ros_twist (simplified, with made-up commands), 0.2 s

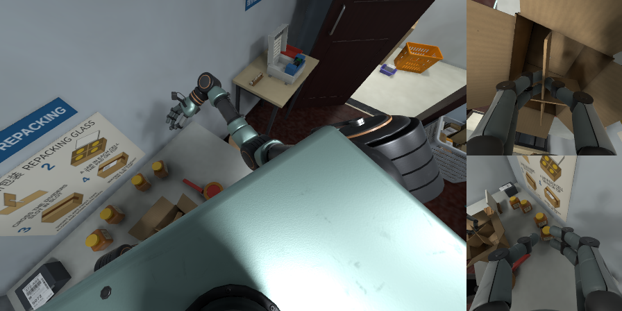R 594 -37 359, 12 82 -57, 97 -21 -10, 16, tips 0 -17 145, 12 16 147, -12 16 147. L 226 237 153, 4 -20 -98, 79 61 -9, 0, tips 0 8 145, 12 -7 146, -12 -8 146. Base. Camera 105 -33 902, 37 -24 -90, -54 -84 0

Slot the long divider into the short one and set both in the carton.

right_twist: {linear: {x: 0.000, y: 0.000, z: 0.000}, angular: {x: 0.00, y: 0.00, z: 0.00}}
right_gripper: {position: 0.016}
right_thumb: {thumb_x: 0.000, thumb_y: 0.000, thumb_z: 0.000}
right_index: {index_x: 0.000, index_y: 0.000, index_z: 0.000}
right_middle: {middle_x: 0.000, middle_y: 0.000, middle_z: 0.000}
left_twist: {linear: {x: 0.000, y: 0.002, z: -0.145}, angular: {x: 0.00, y: 0.00, z: 0.00}}
left_gripper: {position: 0.000}
left_thumb: {thumb_x: 0.000, thumb_y: 0.000, thumb_z: 0.000}
left_index: {index_x: 0.000, index_y: 0.000, index_z: 0.000}
left_middle: {middle_x: 0.000, middle_y: 0.000, middle_z: 0.000}
cmd_vel: {linear: {x: 0.000, y: 0.000}, angular: {z: 0.00}}
